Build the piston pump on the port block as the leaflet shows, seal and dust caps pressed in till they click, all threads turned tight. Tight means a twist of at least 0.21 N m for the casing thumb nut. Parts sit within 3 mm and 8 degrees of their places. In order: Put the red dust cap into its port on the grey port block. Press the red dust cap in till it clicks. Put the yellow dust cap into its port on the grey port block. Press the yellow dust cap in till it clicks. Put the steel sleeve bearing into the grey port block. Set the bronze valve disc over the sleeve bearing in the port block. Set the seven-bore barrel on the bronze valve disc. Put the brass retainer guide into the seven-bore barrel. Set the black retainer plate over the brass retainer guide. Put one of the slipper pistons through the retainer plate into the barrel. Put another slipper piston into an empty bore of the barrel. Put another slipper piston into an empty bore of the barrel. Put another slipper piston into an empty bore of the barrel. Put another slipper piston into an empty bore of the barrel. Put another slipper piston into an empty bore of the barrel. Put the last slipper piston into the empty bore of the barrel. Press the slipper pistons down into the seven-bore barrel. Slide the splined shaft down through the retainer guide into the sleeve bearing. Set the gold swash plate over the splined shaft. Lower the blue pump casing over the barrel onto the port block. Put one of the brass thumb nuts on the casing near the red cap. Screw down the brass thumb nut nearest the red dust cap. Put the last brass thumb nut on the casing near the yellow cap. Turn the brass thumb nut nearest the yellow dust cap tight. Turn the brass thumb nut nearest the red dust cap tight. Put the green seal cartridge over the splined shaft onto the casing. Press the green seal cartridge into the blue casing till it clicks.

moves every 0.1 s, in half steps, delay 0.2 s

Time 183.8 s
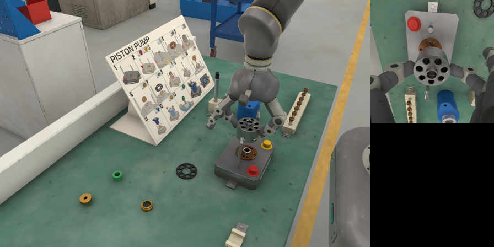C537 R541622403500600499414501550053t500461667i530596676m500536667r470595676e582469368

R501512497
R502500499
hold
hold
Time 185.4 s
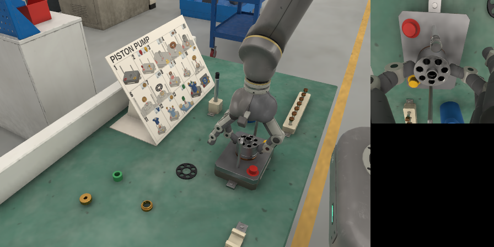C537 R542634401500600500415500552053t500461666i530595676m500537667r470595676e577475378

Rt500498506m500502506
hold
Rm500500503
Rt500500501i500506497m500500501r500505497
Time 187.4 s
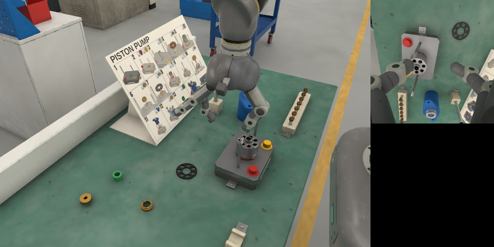C537 R523606391500600500409500542065t500455672i530622659m500543674r470617664e579464354

R404530451498478501500r500506495
R407540453499480503500e436540557
R413548455499480503500r500505496
R416556456499484503500r500505496
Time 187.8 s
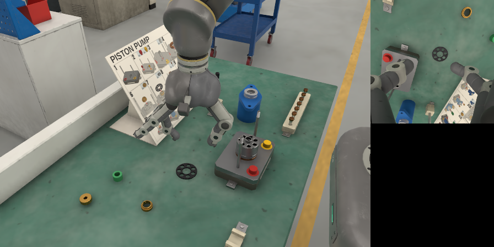C537 R501610380501600499403501525065t500455672i530622659m500543674r470618663e568470364

R421566457501488502500r500505496
R432578465501492502500r500504496
R443584472
R464576481r500503497
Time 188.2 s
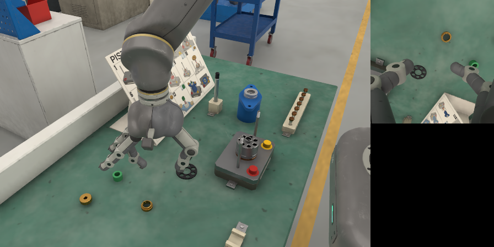C537 R483622370501600499401501513065t500455672i530622659m500543674r470622659e549481374

R483562491r500503497
R495534498
hold
R501500502r500503497
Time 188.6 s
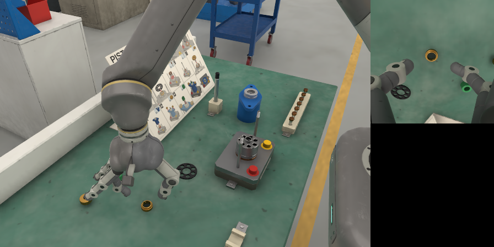C537 R474639365501600499401501511065t500455672i530622659m500543674r470621660e534492376

hold
Rt500502496m500496494r500505496
R503508501t500508490m500488486
R504518500501500502500t500511487m500489488
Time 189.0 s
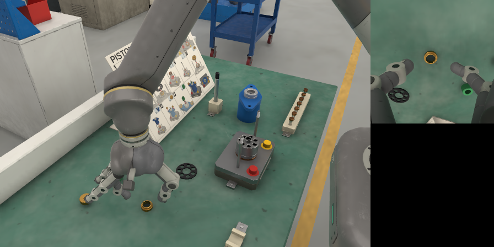C537 R474640365500600499401501511065t500455672i530622659m500543674r470620661e533493376

R503526498t500510490m500496493
R502530499t500506494m500499498e485518506
R500530500t500502499m500498499e486520508
R501526502t500498507i500501499m500490497r500500499e486516503
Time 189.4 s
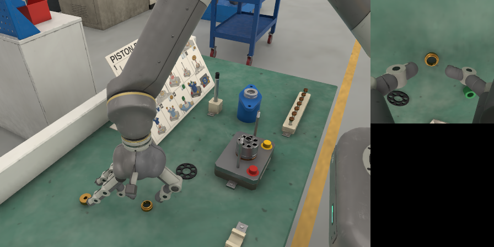C537 R475644365500600500401500511043t500465660i530622659m500532661r470623659e531494376

R500520500t500491508i500502498m500498500r500502498e489510501
R499514498t500502498e491508500
Rt500503495i500504496r500503497e496504500
Rt500504495r500505496
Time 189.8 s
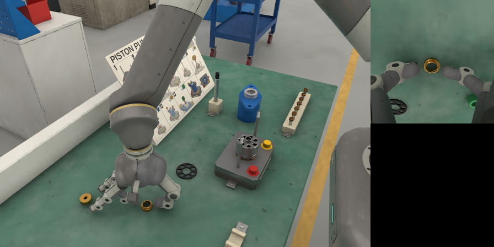C537 R475650365500600500401500511038t500465663i530621660m500526659r470621661e528498377

Rt500501498
R502500499i500505496r500504497
Rt500504500i500503497m500496500r500501499
Rt500505500m500495500
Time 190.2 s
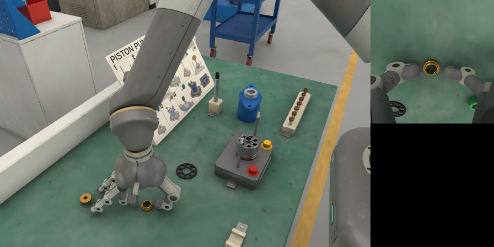C537 R475650365500600500401500511038t500468658i530622660m500529660r470624658e528499377

Rm500495500
Rt500503500m500495500
Rt500503500m500495500
Rm500495500
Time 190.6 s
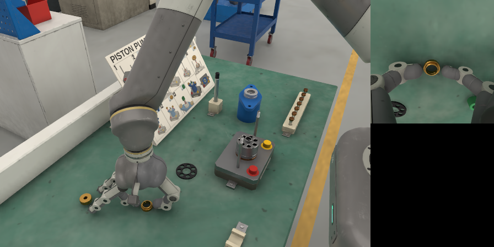C537 R475651365500600500401500511030t500472658i530624657m500525660r470623659e528499377

Rt500503500m500495500
Rt500504500m500495500
Rt500500499m500498499
Rt500502498i500496504m500495497r500499500
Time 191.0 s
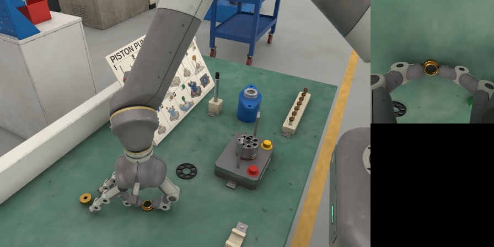C537 R475650365500600500401500511022t500475658i530624657m500520661r470623659e528499377

R501498502i500493506r500497502
R504476503t500504499i500493506m500494498r500497503
R509448504500502500500i500494505r500499501
R524426514500504500500t500505498i500493505m500493497r500499501
R541418525500506500500t500506497i500493505m500492496r500497502
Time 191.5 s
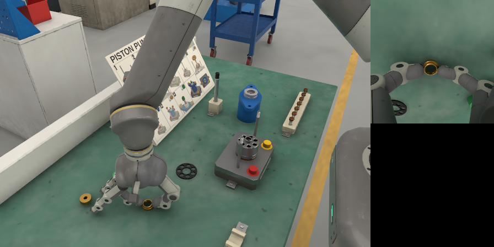C537 R475649365500600500401500511022t500474658i530619662m500519660r470616664e529497377

R557420532500508500500t500507497i500494504m500491496r500496503
R565428535499512498500i500493505m500490495r500496503
R570436539499514498500i500492505m500489495r500494504
R574442541499516498500
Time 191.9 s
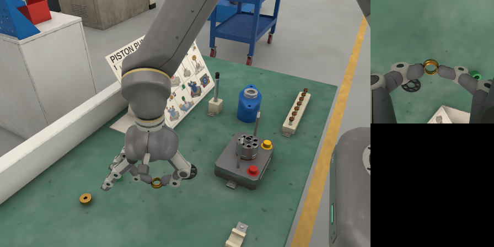C537 R483631370499600501401499516021t500475658i530611667m500519660r470614666e544484375

R580446545499518498500e584460478
R581450546499518498500i500495502r500495503
R582458548499520498500
R584464547499520498500i500495502r500495503
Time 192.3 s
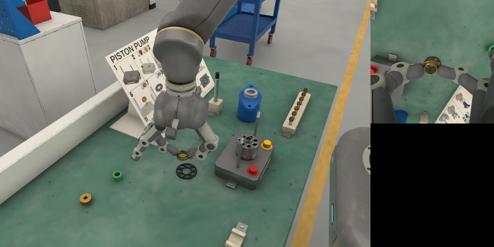C537 R499618379499600501404499527021t500475658i530604672m500519660r470608670e563473370

R586470548499520498500i500494503r500496502
R589478549499518498500
R589494549499516498500r500497501
R586512548499514498500r500497501
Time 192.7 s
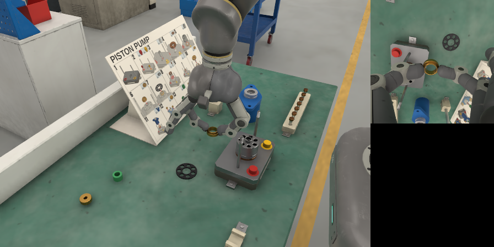C537 R518610390499600500409499541021t500475658i530598675m500519660r470603673e577467360

R575538543499508498500r500496502
R557558532499504498500r500496502
R533562518
R514554508
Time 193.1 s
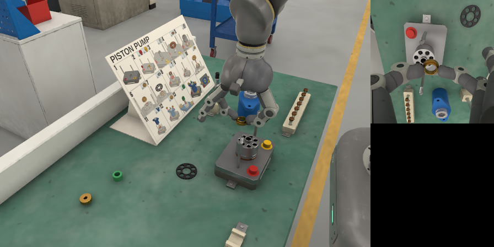C537 R536612400499600499413500550021t500475658i530595677m500519660r470599675e583466360

R503532501
hold
hold
hold
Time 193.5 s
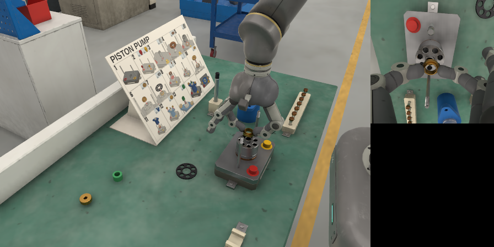C537 R541624403500600498414501551021t500475658i530594677m500519660r470596676e582471371

R501512497
R503522496
R503522496e497510520
R501518497e497510515
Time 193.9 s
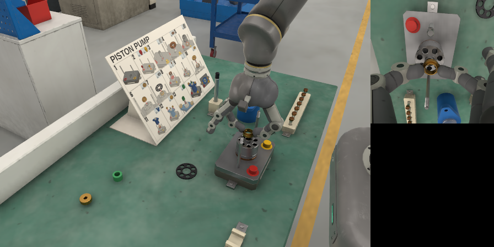C537 R541625402500600499414501550021t500475658i530594677m500519660r470596676e582471371

Re496506509
R500504500
hold
hold
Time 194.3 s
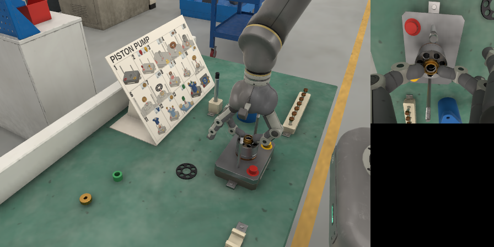C537 R542628402500600499414501551021t500475658i530594677m500519660r470596676e581473375

Rt500506497m500492496r500499500
Rt500502499m500497499
Rt500499500m500501500r500501500
Rt500498500m500502500r500501500
Rt500496500m500504500
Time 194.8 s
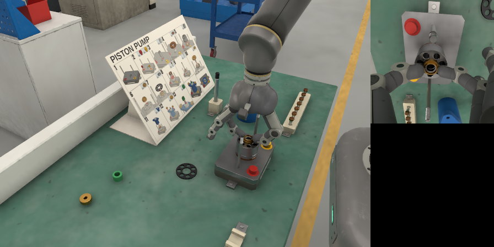C537 R542629402500600499414500550021t500475658i530594677m500519660r470595676e581473375

Rt500495500i500502499m500506500r500501499
Rt500497500i500516491m500506500r500515492
Rt500499500i500522487r500517490
Ri500522486r500516490
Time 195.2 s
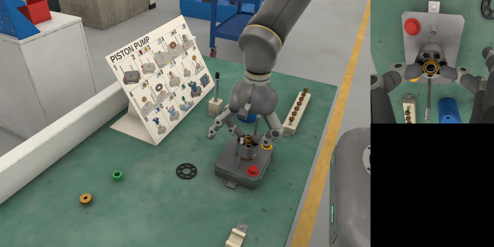C537 R542629402500600499414501550029t500471658i530596676m500523660r470597676e581473375

Rt500501500i500514490r500511492
R500498500i500509493r500512491
Ri500506495r500509493
R500494500
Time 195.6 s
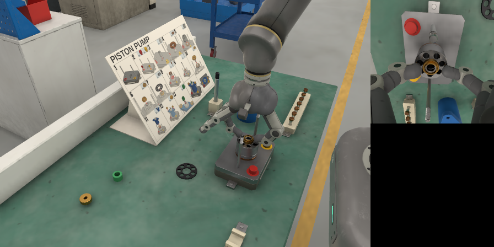C537 R542629402500600499414501550033t500471658i530620661m500526661r470617664e580473375

R498472501
R495446498500502500500r500502498
R476426495500512500500r500501499
R455420493500526500500
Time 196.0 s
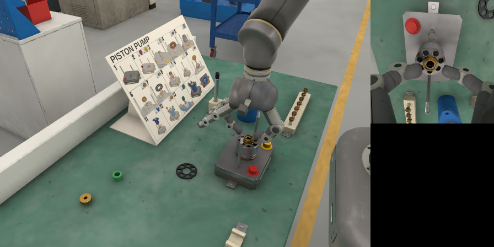C537 R541624402500600499414500551032t500471658i530624657m500526661r470624658e582471372

R429444492500546500500
R413476487500564500500
R411504488499568498500
R418524489498566501500
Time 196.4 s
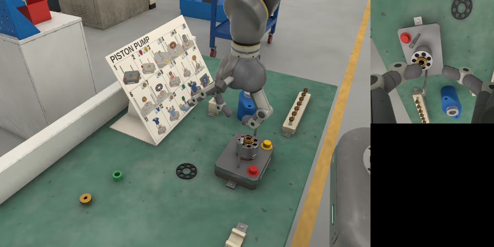C537 R530610400500600500430500571032t500471658i530624657m500526661r470624657e581466360

R424540487499560503500e449528547
R425556489501554502500e437536551
R428572490500546500500
R439586489500528500500
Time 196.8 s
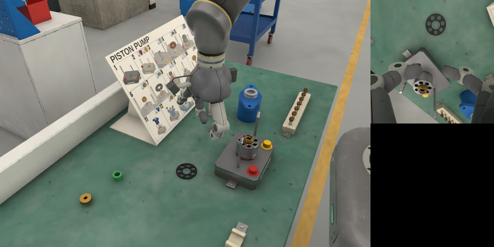C537 R512617397500600499472501596032t500471658i530624657m500526661r470624657e570471367

R457590492501512502500
R476578495
R490556499
R497528499
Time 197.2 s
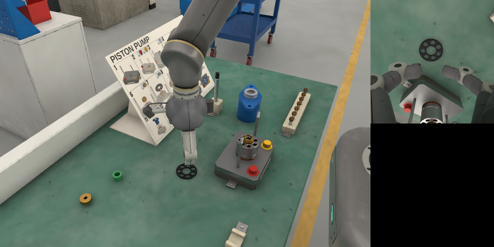C537 R500635395501600499490502599032t500471658i530624657m500526661r470624657e552482378

hold
hold
hold
Rt500494500m500506500
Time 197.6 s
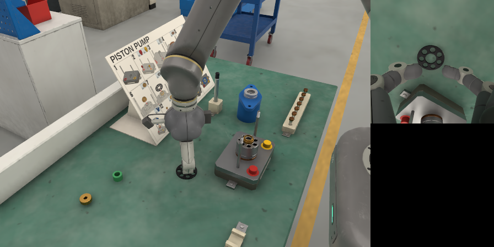C537 R499641395500600499490501599032t500471658i530624657m500526661r470624657e547486380

Rt500489504m500511504
Rt500490504
hold
R502506499
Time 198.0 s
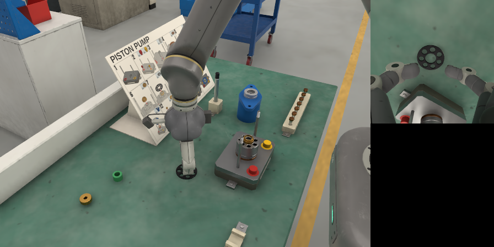C537 R499641395500600499490501599046t500465660i530624657m500534663r470624657e547486380

R503526496503502501500t500499500
R504544495
R503546496
R503536501500502500500
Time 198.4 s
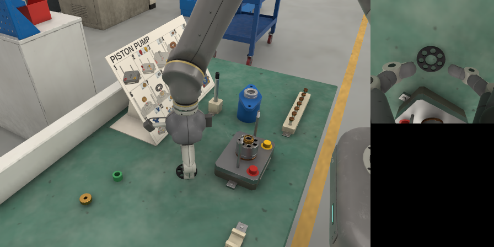C537 R500644395500600500490500600053t500461662i530624657m500537664r470624657e545487380

R503518501
hold
hold
R500502500t500505497m500495496
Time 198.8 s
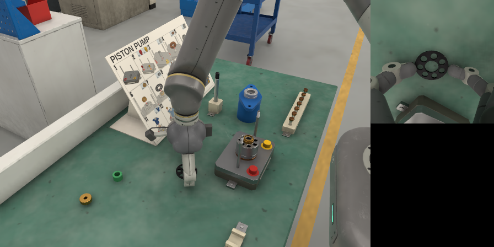C537 R500650394500600500491500600053t500461661i530624657m500537664r470624657e541492382

hold
R500500500
Rt500500501m500498500
Rt500502501i500497503m500494499r500496504
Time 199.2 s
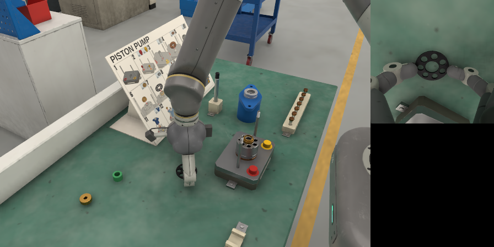C537 R500651394500600500491500600049t500463659i530624657m500535661r470624657e540492382

Ri500494505m500493499r500493506
Rt500505499i500493506m500492497r500493506
Rt500506498i500494505r500494505
Rt500506497i500493505m500491496r500494505
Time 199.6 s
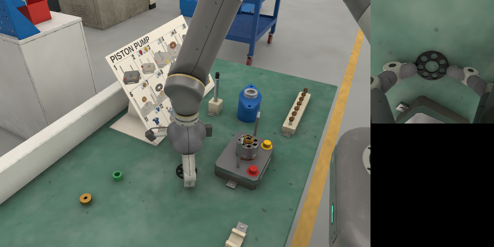C537 R500650394500600500491500600049t500462661i530620661m500534662r470620661e540492382

Rt500507497m500490496r500495504
R500498500i500495504m500489496r500497502
Rt500508497i500493505r500497502
R500498500m500488496
